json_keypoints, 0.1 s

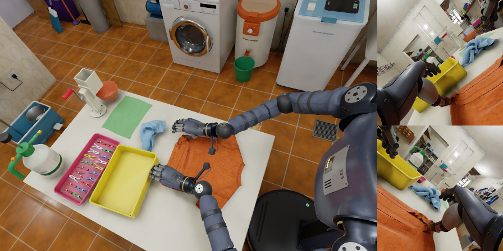R 686 -109 958, 62 0 -79, 78 12 61, 76, tips 15 1 124, 21 90 125, 4 93 125, -13 96 122, -28 96 106. L 688 104 956, 62 0 -79, -78 12 -61, 77, tips 15 -1 124, 21 -91 126, 5 -93 125, -12 -95 122, -28 -97 106. Base. Camera 357 332 1879, 29 -45 -84, -92 -36 -12
{"right": {"points": [612.3, -109.6, 1052.7, 648.9, -114.8, 928.8, 724.0, -103.3, 987.9], "thumb": [15.1, 0.6, 124.3], "index": [20.8, 90.3, 125.4], "middle": [4.3, 93.3, 125.0], "ring": [-12.5, 95.5, 121.9], "little": [-27.8, 96.1, 106.5]}, "left": {"points": [614.0, 105.0, 1050.7, 650.5, 110.5, 926.7, 725.9, 98.4, 986.1], "thumb": [15.2, -0.7, 124.3], "index": [20.9, -91.4, 125.5], "middle": [4.5, -93.5, 125.1], "ring": [-12.3, -95.1, 121.7], "little": [-28.0, -96.6, 106.3]}, "base": [0.0, 0.0, 0.000]}

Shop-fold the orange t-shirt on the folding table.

{"right": {"points": [595.0, -113.3, 1068.1, 629.3, -119.4, 947.4, 690.8, -105.2, 987.2], "thumb": [15.1, 13.6, 124.3], "index": [20.8, 78.3, 125.4], "middle": [4.3, 81.3, 125.0], "ring": [-12.5, 84.5, 121.9], "little": [-27.9, 88.1, 109.5]}, "left": {"points": [596.0, 106.2, 1067.2, 629.7, 112.6, 946.2, 692.1, 98.4, 986.4], "thumb": [15.2, -13.7, 124.3], "index": [20.9, -80.4, 125.5], "middle": [3.5, -81.5, 125.1], "ring": [-12.3, -83.1, 121.7], "little": [-27.0, -88.6, 109.3]}}
